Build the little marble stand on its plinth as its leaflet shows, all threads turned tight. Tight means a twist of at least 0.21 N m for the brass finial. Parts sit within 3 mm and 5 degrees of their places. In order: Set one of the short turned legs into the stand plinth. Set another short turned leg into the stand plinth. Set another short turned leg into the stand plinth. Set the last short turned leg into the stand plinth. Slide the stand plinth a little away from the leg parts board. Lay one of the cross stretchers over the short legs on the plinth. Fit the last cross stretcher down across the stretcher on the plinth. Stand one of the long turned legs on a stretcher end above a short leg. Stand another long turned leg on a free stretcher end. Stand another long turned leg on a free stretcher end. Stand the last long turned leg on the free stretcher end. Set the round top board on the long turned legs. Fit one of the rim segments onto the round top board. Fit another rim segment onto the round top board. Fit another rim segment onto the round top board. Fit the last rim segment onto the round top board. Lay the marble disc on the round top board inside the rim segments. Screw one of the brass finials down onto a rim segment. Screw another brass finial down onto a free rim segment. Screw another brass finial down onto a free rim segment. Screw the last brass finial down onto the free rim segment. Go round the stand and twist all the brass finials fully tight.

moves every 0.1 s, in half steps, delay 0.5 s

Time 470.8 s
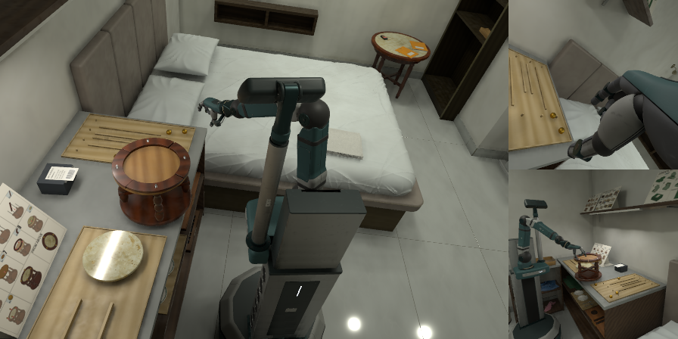C545 R474738563473592528436461566068t515498625i520599626m504564616e564660475

hold
hold
hold
R499500490494502503500t500510502i500489501m500490500
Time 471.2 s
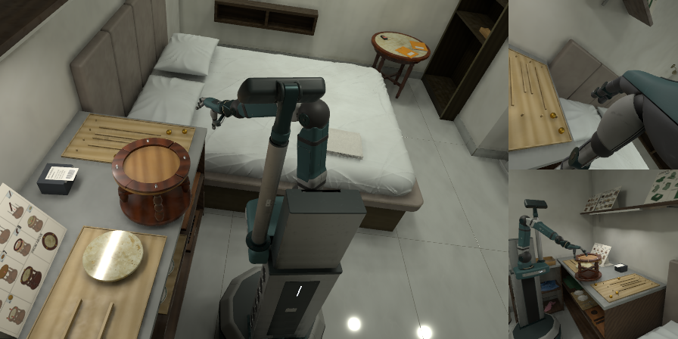C545 R474738563473592528436461566096t515488623i524605625m506606625e564660475

R499500478489504508500i500488501m500488500
R496500456480508513500i500489500m500488500
R493500434468512518500t500505500i500498499m500495500
R490500415457518524500i500499500m500497500
R488500399451520527500t500503500
R487500391447522525500t500499500i500499500m500499500
R487502389445522524500t500504501i500497500m500497500
